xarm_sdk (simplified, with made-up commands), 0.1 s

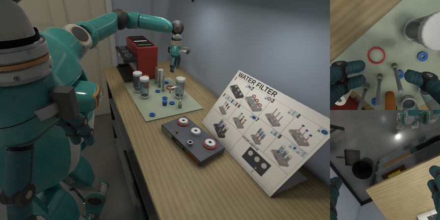R 260 -319 350, 0 0 -100, 0 100 0, 126, tips 0 -75 146, 12 74 147, -12 74 147. L 433 588 145, 1 -1 -100, -26 -97 0, 53, tips 0 35 133, 12 -35 134, -12 -35 134. Base. Camera 398 -478 571, -1 83 -56, 100 4 5
right.set_servo_cartesian([260.3, -319.5, 349.7, 179.9, 0.1, 179.9])
right.set_gripper_position(850)
right.move_thumb(0.0, -74.9, 145.6)
right.move_index(11.5, 73.6, 146.7)
right.move_middle(-11.5, 73.6, 146.7)
left.set_servo_cartesian([433.2, 587.6, 145.2, 179.8, -0.5, -15.1])
left.set_gripper_position(357)
left.move_thumb(0.0, 35.5, 132.6)
left.move_index(11.5, -34.6, 133.9)
left.move_middle(-11.5, -34.5, 134.1)
base.move(0.0, 0.0, 0.0)

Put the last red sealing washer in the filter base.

left.set_servo_cartesian([425.7, 612.5, 105.0, 180.1, -0.5, -15.4])
left.set_gripper_position(359)
left.move_thumb(0.0, 35.6, 133.1)
left.move_index(11.5, -34.3, 133.9)
left.move_middle(-11.5, -34.1, 133.3)
